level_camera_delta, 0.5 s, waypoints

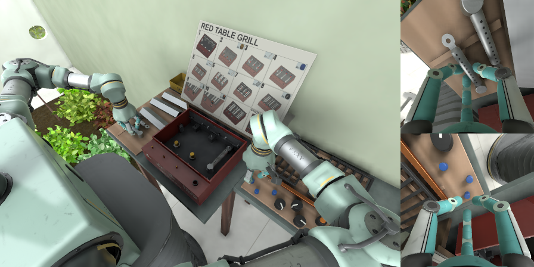R 142 620 329, 0 100 -1, -98 0 18, 23, tips 0 -20 146, 17 10 147, -17 9 146. L -348 656 591, -1 100 -1, 68 1 73, 17, tips 0 20 147, 12 -9 145, -13 -9 145. Base. Camera 676, -5 77 64, 100 7 0

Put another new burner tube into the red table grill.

R500500500500500500501t500500500i500500500m500500500 L508448497500504500485t500491496i495506497m504506497 B500500500
